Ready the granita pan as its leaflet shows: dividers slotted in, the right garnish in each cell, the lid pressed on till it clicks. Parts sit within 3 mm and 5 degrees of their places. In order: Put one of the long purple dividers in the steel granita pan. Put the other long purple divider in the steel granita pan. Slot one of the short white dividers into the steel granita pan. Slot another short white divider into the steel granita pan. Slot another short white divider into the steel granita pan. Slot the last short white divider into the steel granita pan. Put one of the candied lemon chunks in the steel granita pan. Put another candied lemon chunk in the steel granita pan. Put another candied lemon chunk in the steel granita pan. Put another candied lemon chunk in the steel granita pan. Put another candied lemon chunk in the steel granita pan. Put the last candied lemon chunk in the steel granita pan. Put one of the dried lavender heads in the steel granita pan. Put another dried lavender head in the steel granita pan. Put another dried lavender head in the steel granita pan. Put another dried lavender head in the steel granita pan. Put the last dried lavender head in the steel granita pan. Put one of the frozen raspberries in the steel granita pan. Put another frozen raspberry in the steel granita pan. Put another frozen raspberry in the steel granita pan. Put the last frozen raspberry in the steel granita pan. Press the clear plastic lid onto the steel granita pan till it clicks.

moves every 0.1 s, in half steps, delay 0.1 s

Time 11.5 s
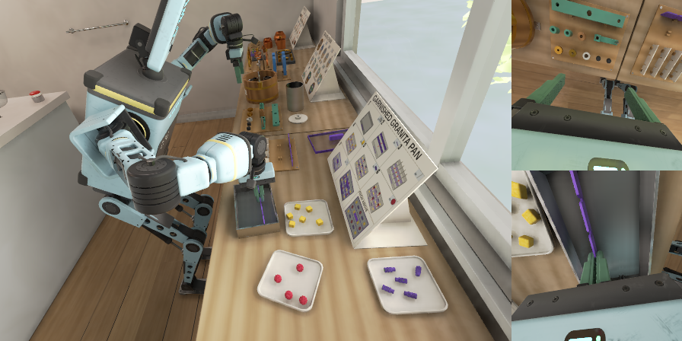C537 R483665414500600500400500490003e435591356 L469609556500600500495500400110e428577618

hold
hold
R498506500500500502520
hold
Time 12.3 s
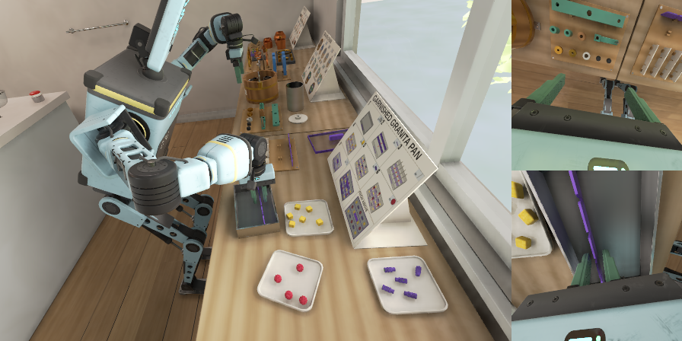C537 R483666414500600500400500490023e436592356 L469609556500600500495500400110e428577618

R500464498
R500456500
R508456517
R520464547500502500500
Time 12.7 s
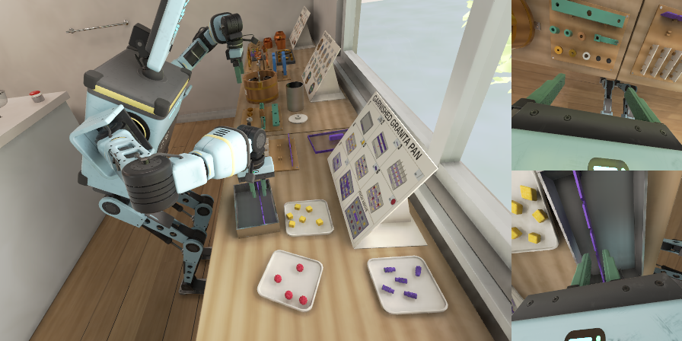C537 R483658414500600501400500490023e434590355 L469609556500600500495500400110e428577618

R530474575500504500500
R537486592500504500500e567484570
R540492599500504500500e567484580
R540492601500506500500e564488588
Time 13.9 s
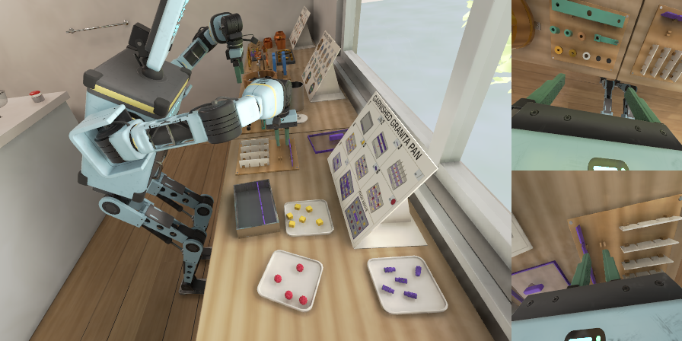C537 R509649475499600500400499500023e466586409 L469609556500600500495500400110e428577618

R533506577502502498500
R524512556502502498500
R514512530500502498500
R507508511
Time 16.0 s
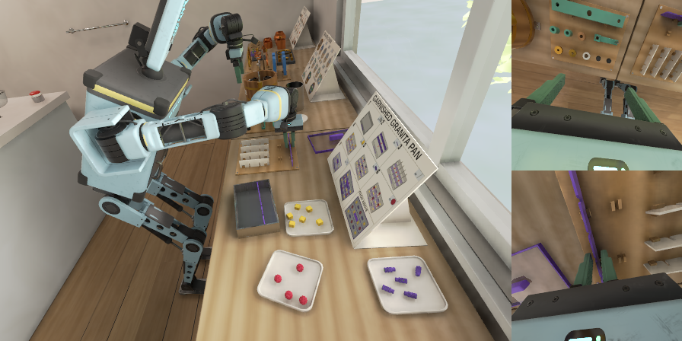C537 R516664491501600500400501504011e467597432 L469609556500600500495500400110e428577618

R500500500500500500497
hold
R500500500500500500497
hold
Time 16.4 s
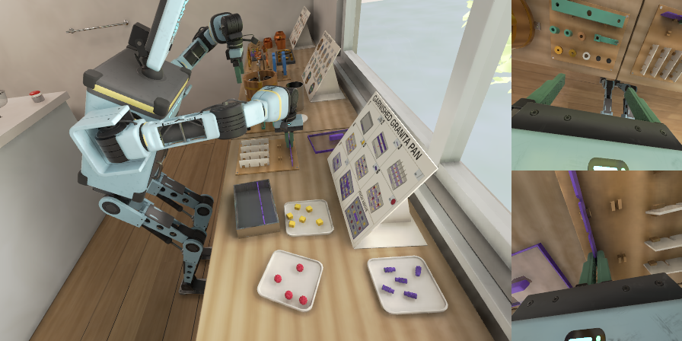C537 R516664491501600500400501504003e467597432 L469609556500600500495500400110e428577618

R500490500
R500472500
R500454500
R502442500500500500504
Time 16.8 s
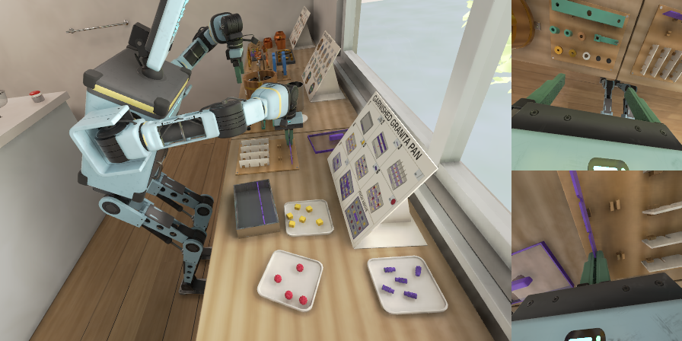C537 R516660491501600500400501504002e467596431 L469609556500600500495500400110e428577618

R492446485
R478460458498498500500
R465478432498496502500
R457490417498496502500e494472402 Le500500498
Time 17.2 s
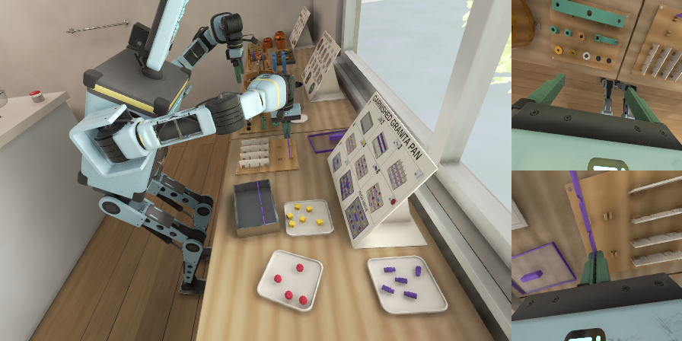C537 R512650485501600500400501503003e467589425 L469609556500600500495500400110e428577618

R454498411498496502500e486478397
R452500408498496502500e482486400
R452500408498496502500e475488404
R452500410498494502500e469488407
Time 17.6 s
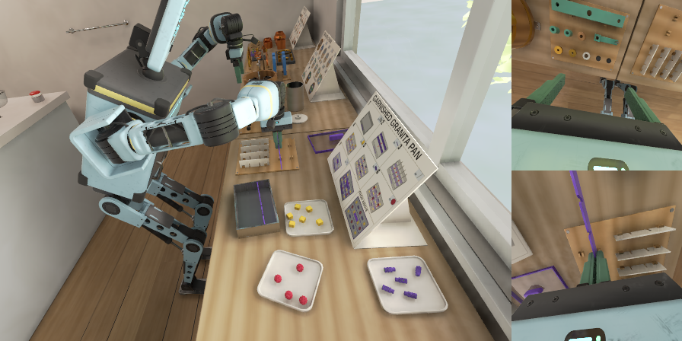C537 R502649466501600498400501500003e464584403 L469609556500600500495500400110e428577618

R452500408e464492410
R452500408498496502500e458492411
R452500408498496502500
R452500408498494502500
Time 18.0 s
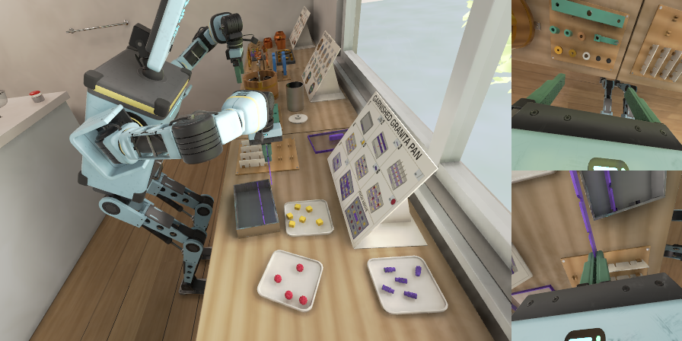C537 R492649446501600497400501496003e456582383 L469609556500600500495500400110e428577618

R452500408
R452498410498496500500
R454500413496496499500e433502430
R456502415496496501500
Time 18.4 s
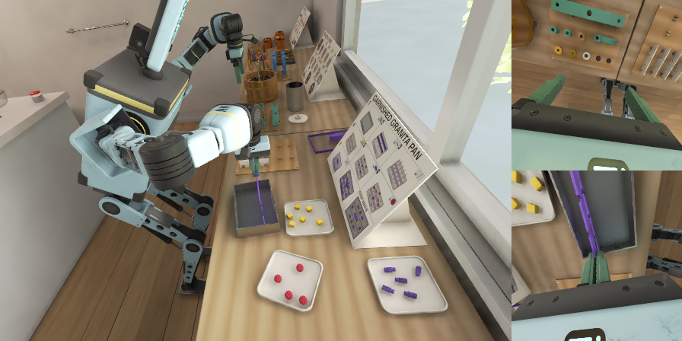C537 R481649426501600496400501492003e443583365 L469609556500600500495500400110e428577618

R464506428498496502500
R475516450
R486518474
hold
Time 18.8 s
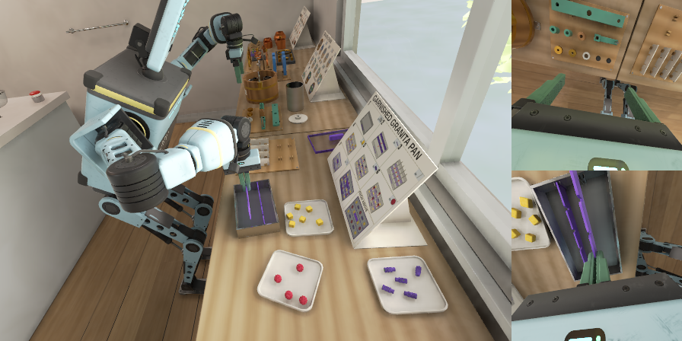C537 R474651413500600495400500490003e430586353 L469609556500600500495500400110e428577618

hold
R500500500
hold
R500504500500500502500
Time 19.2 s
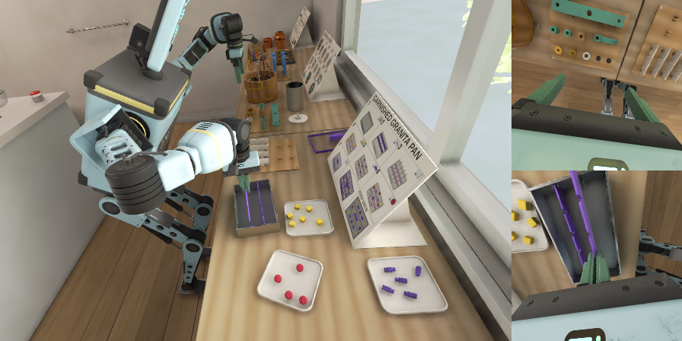C537 R473652412500600495400500490003e429586352 L469609556500600500495500400110e428577618

R500514500499498504500
R500520500
R502518500
R500512502
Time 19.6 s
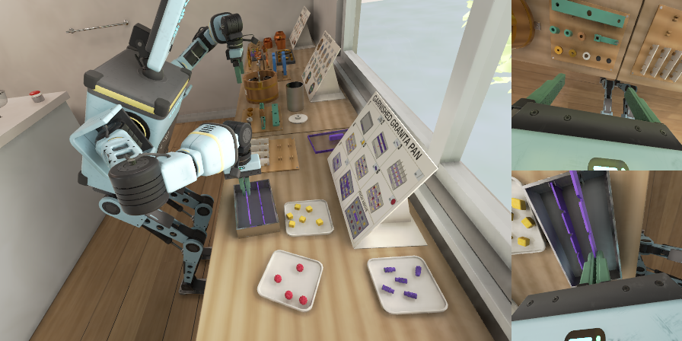C537 R473655412498600495401498489003e430587353 L469609556500600500495500400110e428577618

R499506506
R499506506502500500500
R500508502508500501500
R500512498508500501500
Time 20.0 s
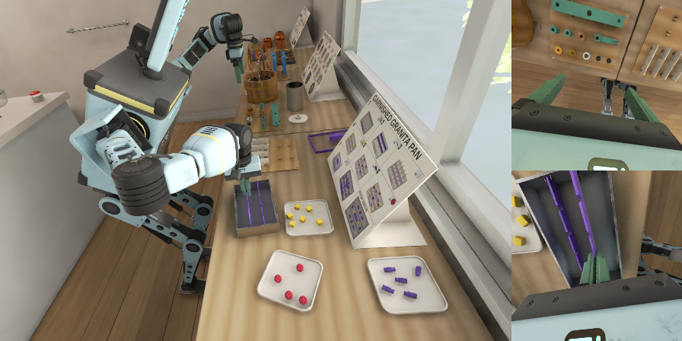C537 R473657413498600496401498489003e431588353 L469609556500600500495500400110e428577618

R500514498
R500518498502500500500
R500522500
R500524500e504504503
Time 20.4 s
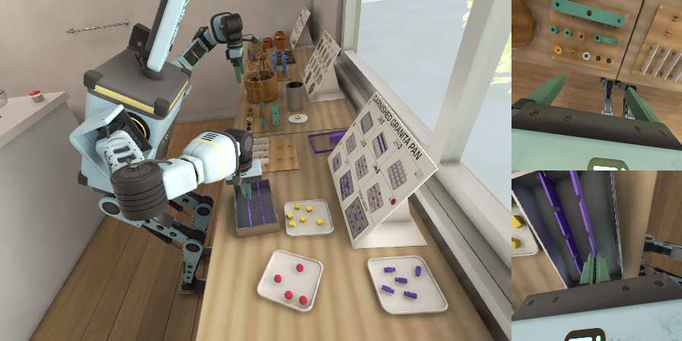C537 R473661413498600499401498489003e430590352 L469609556500600500495500400110e428577618

R500520500e504500503
R500514500
R500514500
R500510500
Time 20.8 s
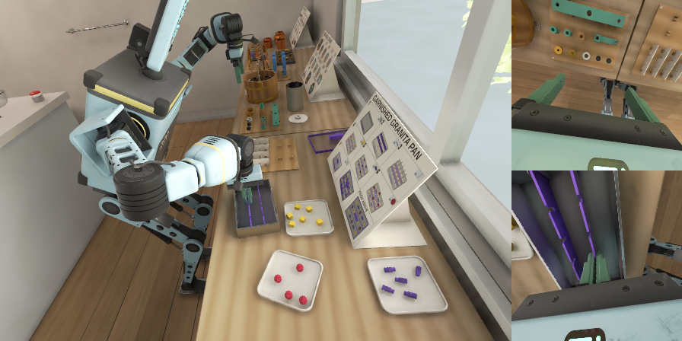C537 R473665413498600499401498489003e430591352 L469609556500600500495500400110e428576618

hold
hold
R500504500500500500520
hold
hold
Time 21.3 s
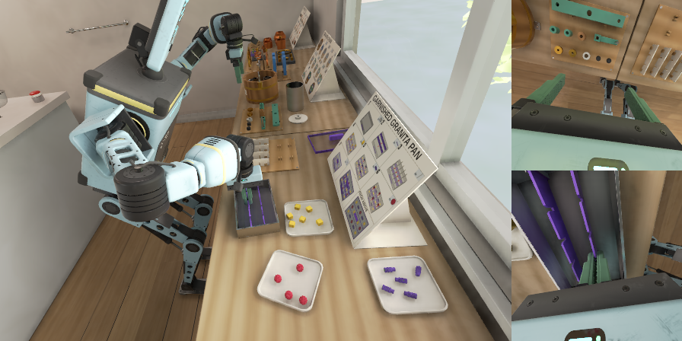C537 R473665413498600499401498489011e430592352 L469609556500600500495500400110e428577618

hold
R498492500
R500478500
R500464500
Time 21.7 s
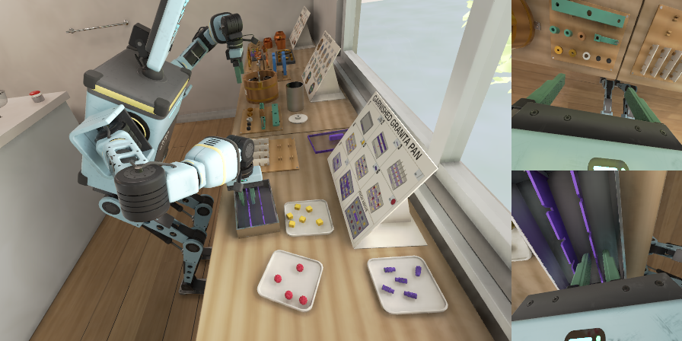C537 R473665413498600499401498489023e430592352 L469609556500600500495500400110e428577618

R500456500
R501458510500492500500
R502466529500478500500
R505476551500462500500
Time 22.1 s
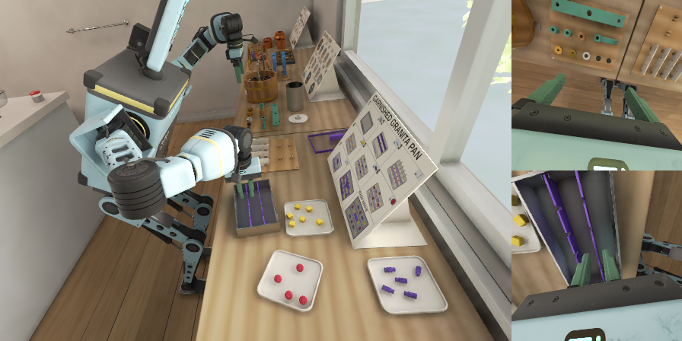C537 R473656414498600500401498487023e429589352 L469609556500600500495500400110e428576618

R508484572500446500500e552478544
R506490584502436500500e561480557
R506492588502432500500e560484561
R505492590502432500500
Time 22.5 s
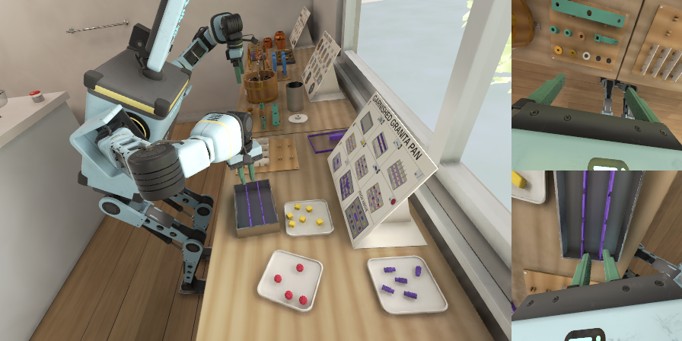C537 R475652428499600499413498451023e440585361 L469609556500600500495500400110e428577618

R508492588502432498500
R508494588502432498500
R508492588502432498500
R508494584500436498500e540496570
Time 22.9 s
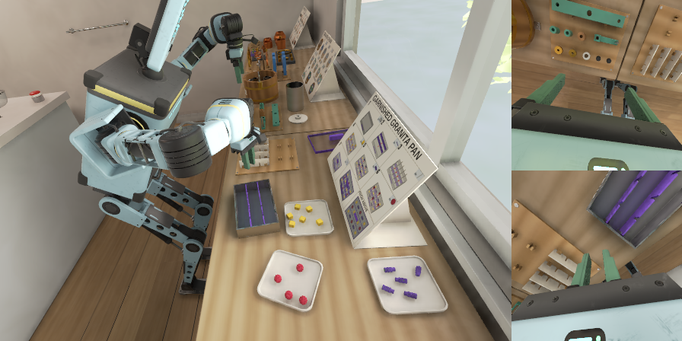C537 R476651448499600500449499414023e452584376 L469609556500600500495500400110e428576618

R505498577500442498500e535496570
R503504561502454500500e525502554
R503512539502470500500e516510533
R503512519500486500500
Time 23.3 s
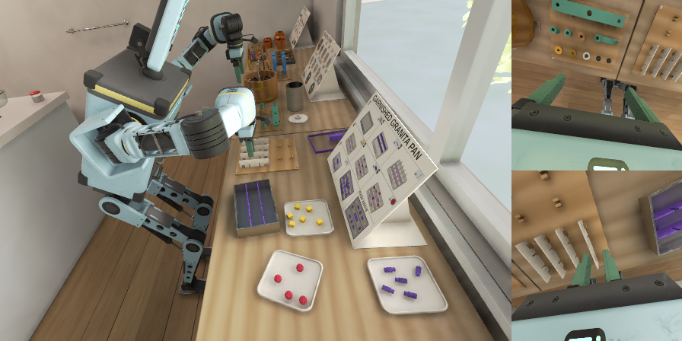C537 R478650464499600500490500400023e460583390 L469609556500600500495500400110e428577618

R501506506500496498500
hold
R500500500
hold
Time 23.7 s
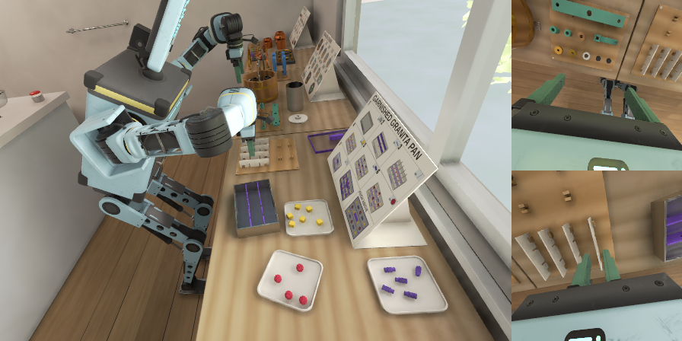C537 R478652467500600500497500400023e461585393 L469609556500600500495500400110e428577618

R502508500
R500524500
R500540500
R500548500
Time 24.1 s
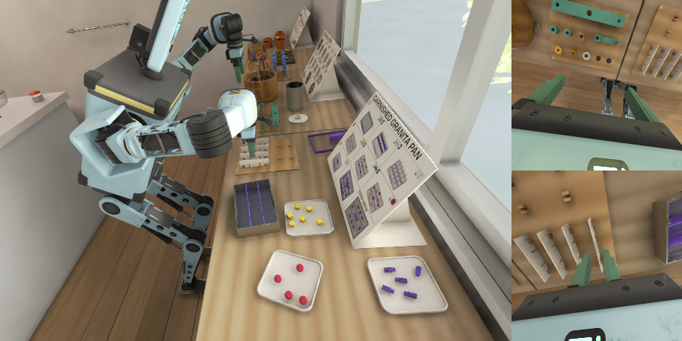C537 R478654467500600500497500400023e462586393 L469609556500600500495500400110e428577618

R502544500502500500500
R500538502
R500526500
hold
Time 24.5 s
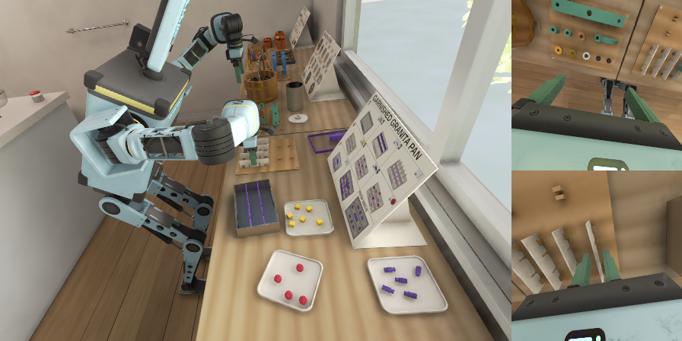C537 R478664467500600501497501400023e463592393 L469609556500600500495500400110e428577618

hold
hold
R500500500500500500494
hold
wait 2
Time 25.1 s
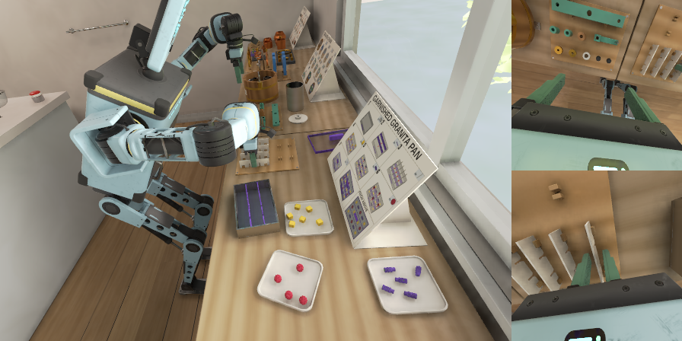C537 R479665467500600501497501400023e463592393 L469609556500600500495500400110e428577618

hold
R500500500500500500494
hold
R500500500500500500497
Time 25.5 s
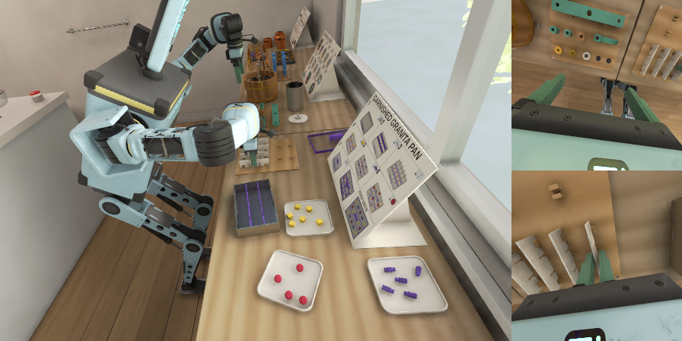C537 R479665467500600501497501400010e463592393 L469609556500600500495500400110e428577618

hold
R500500500500500500497
hold
hold
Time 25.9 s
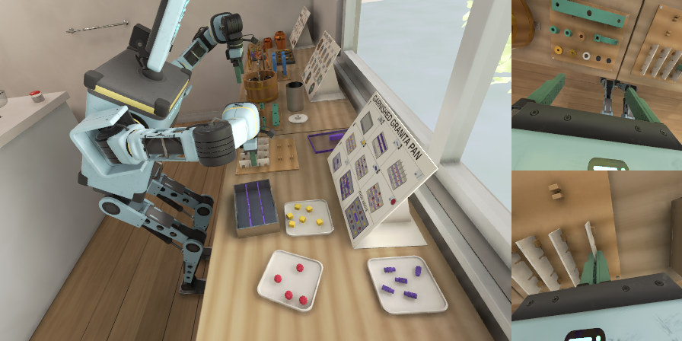C537 R479665467500600501497501400002e463592393 L469609556500600500495500400110e428577618

R500490500
R500472500
R500454500500500500504e496468499
R500444500
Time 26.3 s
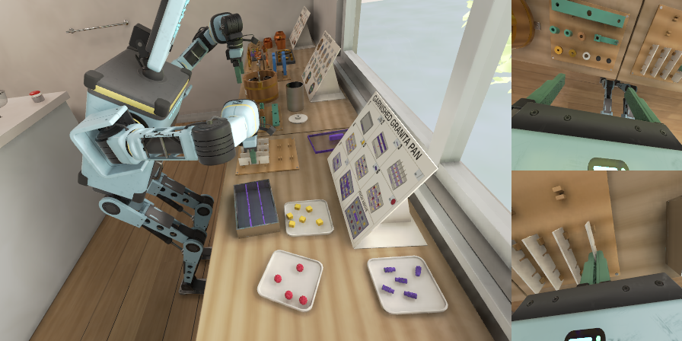C537 R479661467500600501497501400002e462591393 L469609556500600500495500400110e428577618

R500448484498498500500
R501462454498496500500
R501476425500494498500
R499488409501492496500
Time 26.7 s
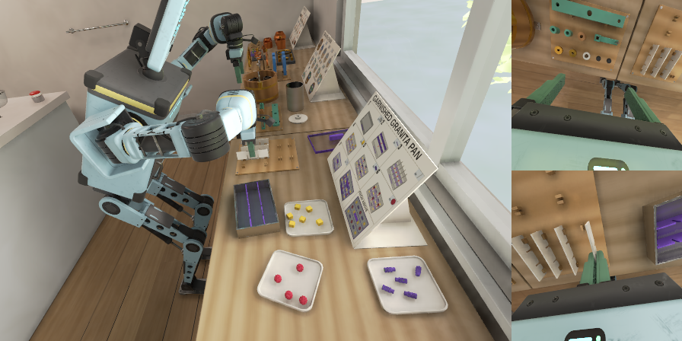C537 R478651460500600500499500400002e460585388 L469609556500600500495500400110e428577618

R500494401499492496500e449500416
R500498399499492496500e443500419
R500498401499492496500e438506423
R500500403499492496500e436510428
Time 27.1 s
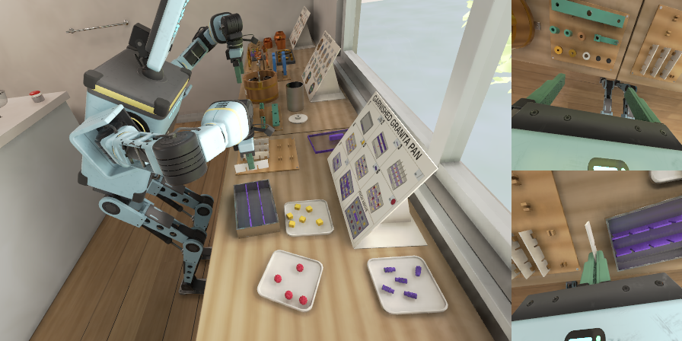C537 R478650439504600501505500400002e448585370 L469609556500600500495500400110e428577618

R501506419499494496500e445508446
R502514446498496498500e463510464
R500516472
R499508490
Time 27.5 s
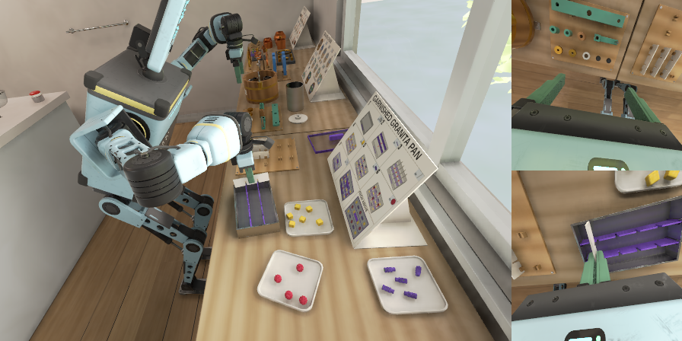C537 R478652423506600500510500400002e436587357 L469609556500600500495500400110e428577618

R500502498
hold
hold
R500508500501498496500
R500518500503498494500
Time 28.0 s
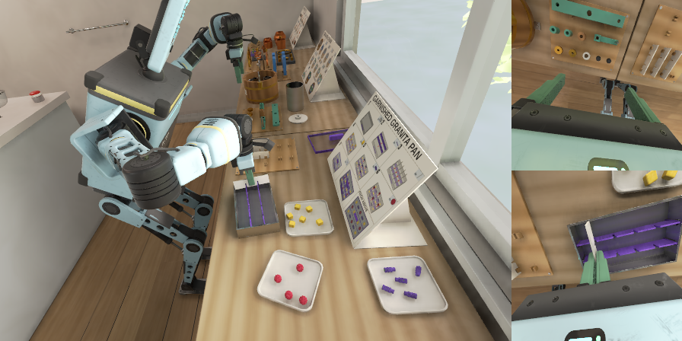C537 R478653423506600500509499400002e435588357 L469609556500600500495500400110e428577618

R500520500
R498516500
R496510499
R494506499
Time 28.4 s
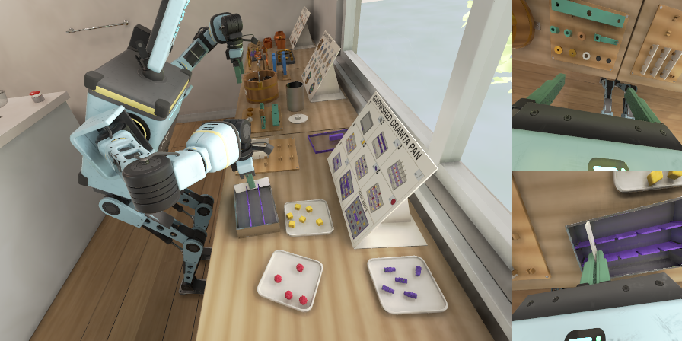C537 R478656422509600501510500401002e435590356 L469609556500600500495500400110e428577618

R496508499499500510500
R500514500497500518500
R502516500
R502516500
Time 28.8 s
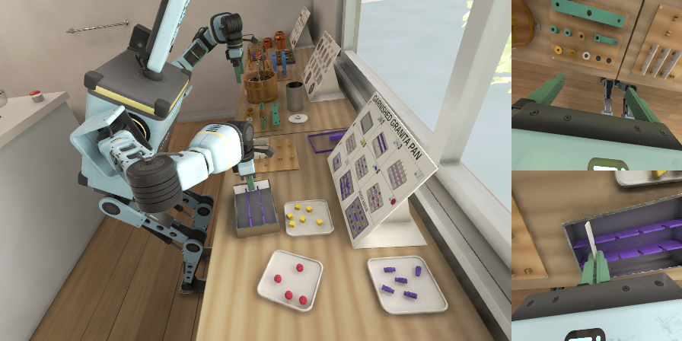C537 R477659422502600500510500401002e437591357 L469609556500600500495500400110e428577618

R502520500500500500500
R500524500
R500522500
R500518502
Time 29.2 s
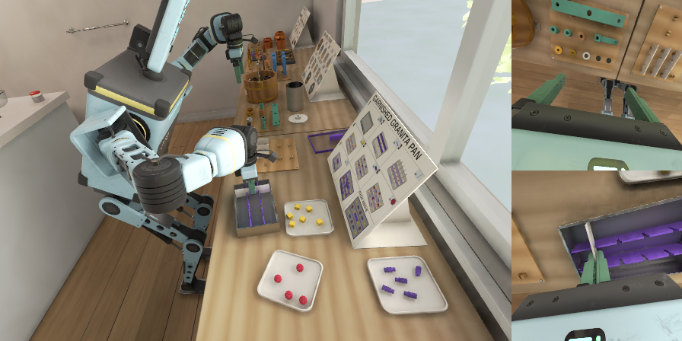C537 R477663422500600500510500401002e438593358 L469609556500600500495500400110e428577618

R500514500
R500512500
hold
R500506500
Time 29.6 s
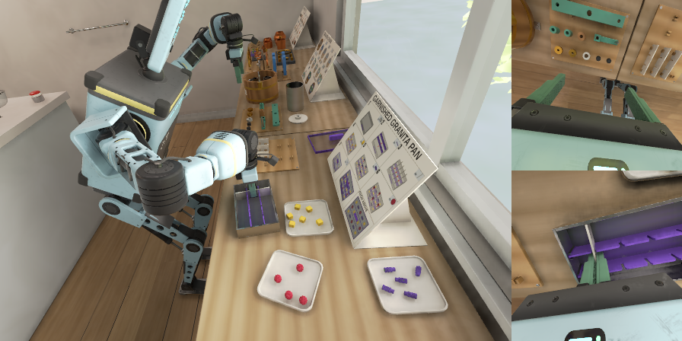C537 R477666422500600500510500401002e438594358 L469609556500600500495500400110e428577618

hold
hold
R500506500500500500520
hold
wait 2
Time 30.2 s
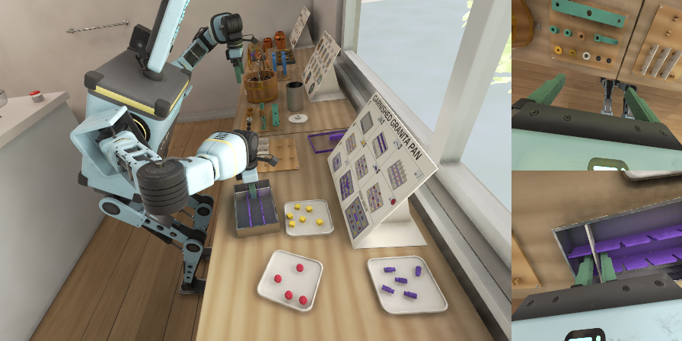C537 R477667422500600499510500401022e439595358 L469609556500600500495500400110e428577618

R500490500
R500476500
R500462500e496476497
R500452500
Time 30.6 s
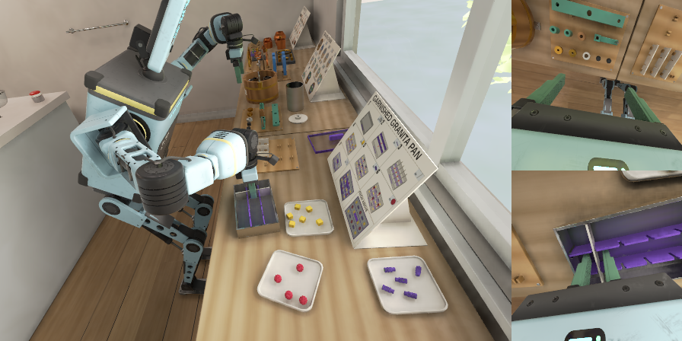C537 R477664422500600500510500401022e438594358 L469609556500600500495500400110e428577618

R500454516
R499462546500502500500
R501472577500506500500
R501482595500508500500
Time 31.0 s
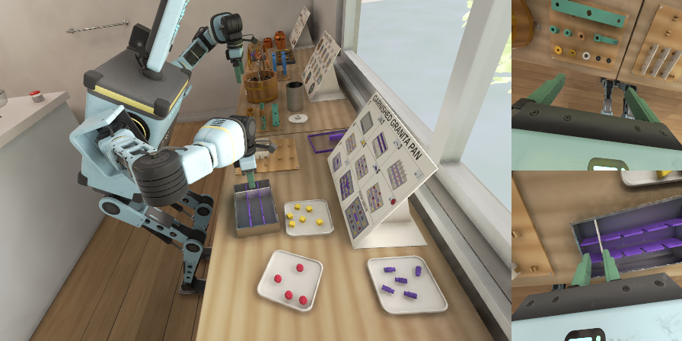C537 R477655427500600500510500400022e440589360 L469609556500600500495500400110e428577618

R500490601500508500500e560482575
R501492603502506500500e557484583
R501492603502506500500e552488588
R499492603500506500500e546488589
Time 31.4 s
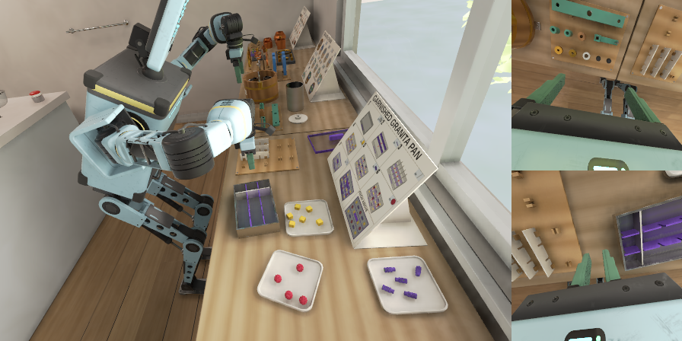C537 R478652449500600500504500400022e453585377 L469609556500600500495500400110e428576618

R500490601500508500500
R500494597502506500500
R501502581502504500500
R500510557502504500500
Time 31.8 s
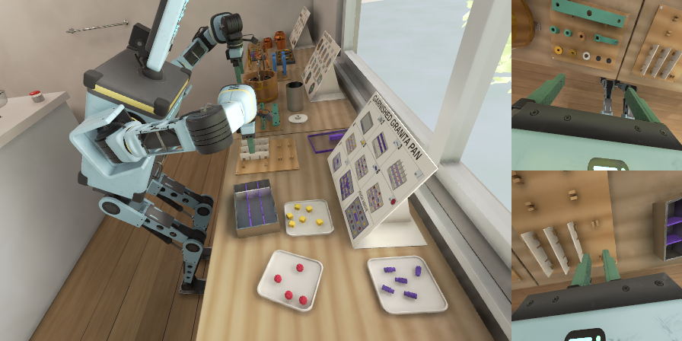C537 R478650471500600500499500400022e463584397 L469609556500600500495500400110e428576618

R499512532
R500508512
hold
hold
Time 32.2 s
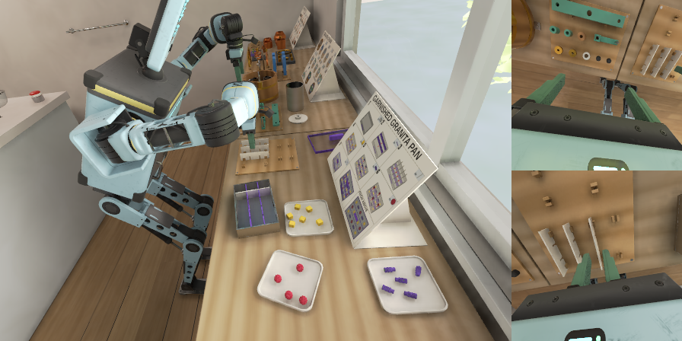C537 R478652480500600500497500400022e465585404 L469609556500600500495500400110e428576618

R500500500
R500510500
R502526500
R502538500498502500500
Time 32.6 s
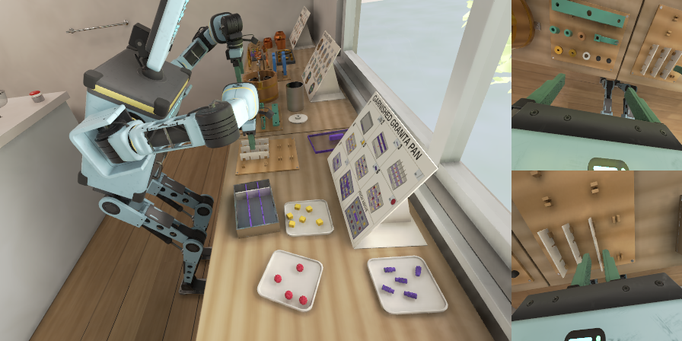C537 R478654480500600501497501400022e465586404 L469609556500600500495500400110e428576618

R500546500e503514505
R500546500
R500538500
R500524500
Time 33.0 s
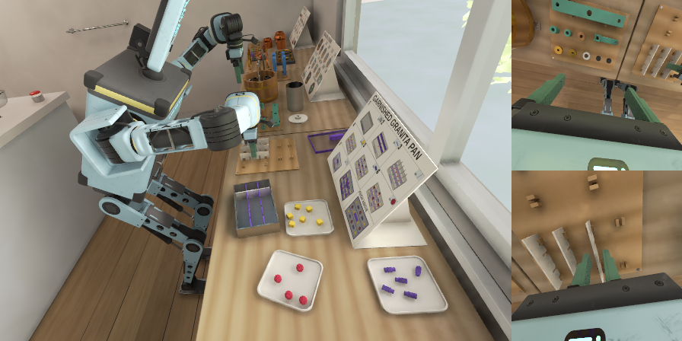C537 R479663480500600500496500400022e466590406 L469609556500600500495500400110e428577618

R500512500
hold
hold
hold
R500500500500500500494
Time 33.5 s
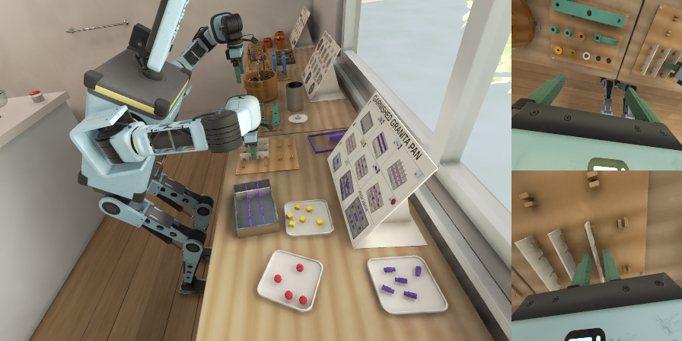C537 R479666480500600500496500400022e466592406 L469609556500600500495500400110e428577618

hold
R500500500500500500494
hold
R500500500500500500496
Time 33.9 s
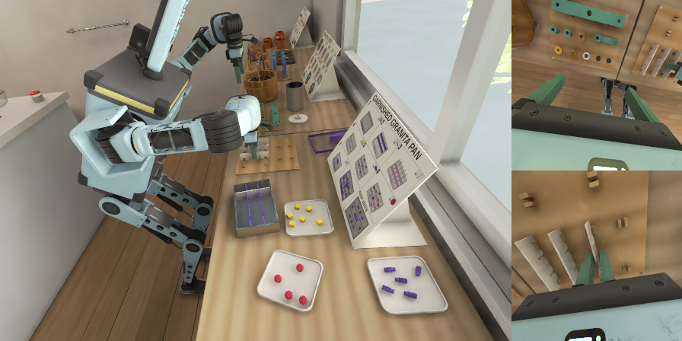C537 R479666480500600500496500400012e466592406 L469609556500600500495500400110e428577618

hold
R500500500500500500497
hold
hold
